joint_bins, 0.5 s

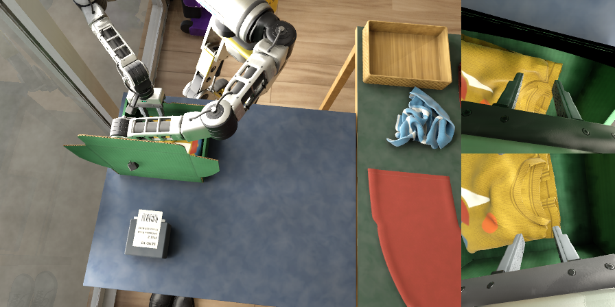R joints 83 21 -95 102 77 -69 44, 419 18 61, 12 23 -96, 64 -76 -10, 47. L joints 93 15 -109 65 -80 81 -92, 527 101 56, -6 9 -99, 63 -77 -11, 48. Torso joints 376. Base. Camera 576 561 1220, -20 -21 -96, -71 71 0

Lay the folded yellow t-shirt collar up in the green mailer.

118 126 123 122 118 135 127 108 118 124 125 120 123 120 126 111 128 128 128 128
